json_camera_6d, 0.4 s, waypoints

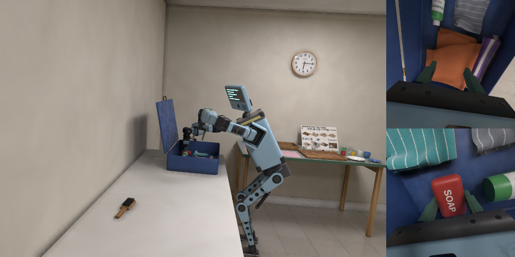R -69 227 2596, -6 99 16, -11 15 -98, 60. L 41 77 2274, -22 96 19, 97 24 -8, 66. Base. Camera 662, 6 -99 -16
{"right": {"position": [-0.069, 0.227, 2.596], "rotation": [0.992, 0.079, -0.101, -0.112, 0.148, -0.983], "gripper": 0.060}, "left": {"position": [0.041, 0.077, 2.274], "rotation": [0.126, -0.163, 0.979, 0.967, 0.242, -0.084], "gripper": 0.066}, "base": [0.000, 0.000, 0.000]}

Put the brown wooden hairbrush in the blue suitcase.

{"right": {"position": [-0.069, 0.229, 2.596], "rotation": [0.991, 0.085, -0.100, -0.113, 0.155, -0.982], "gripper": 0.076}, "left": {"position": [0.041, 0.077, 2.274], "rotation": [0.124, -0.164, 0.979, 0.967, 0.243, -0.082], "gripper": 0.066}, "base": [0.000, 0.000, 0.000]}
